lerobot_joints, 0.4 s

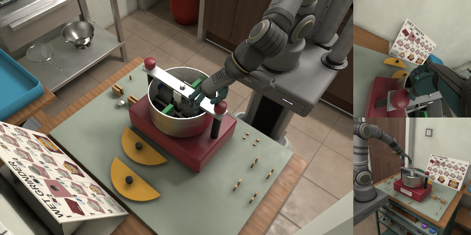R joints 18 0 27 116 -41 45 74, 477 -13 257, 0 0 -100, 76 -64 1, 36, tips 3 32 99, 20 81 105, 5 81 105. Torso joints 570. Base. Camera 883 211 828, -45 -38 -81, -64 76 0
{"j1.pos": 18.2, "j2.pos": 0.2, "j3.pos": 26.8, "j4.pos": 116.2, "j5.pos": -40.8, "j6.pos": 44.6, "j7.pos": 73.6, "grip.pos": 44, "thumb_x.pos": 3.2, "thumb_y.pos": 32.4, "thumb_z.pos": 98.8, "index_x.pos": 20.1, "index_y.pos": 80.8, "index_z.pos": 105.1, "middle_x.pos": 5.4, "middle_y.pos": 80.7, "middle_z.pos": 105.3, "t1.pos": 570.2, "forward.pos": 0.0, "left.pos": 0.0, "turn_left.pos": 0.0}

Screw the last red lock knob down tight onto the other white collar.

{"j1.pos": 18.2, "j2.pos": -1.5, "j3.pos": 26.7, "j4.pos": 119.2, "j5.pos": -38.9, "j6.pos": 41.1, "j7.pos": 69.9, "grip.pos": 68, "thumb_x.pos": 13.0, "thumb_y.pos": 6.6, "thumb_z.pos": 104.7, "index_x.pos": 20.1, "index_y.pos": 68.8, "index_z.pos": 105.1, "middle_x.pos": 5.5, "middle_y.pos": 69.7, "middle_z.pos": 105.3, "t1.pos": 569.5, "forward.pos": 0.0, "left.pos": 0.0, "turn_left.pos": 0.0}
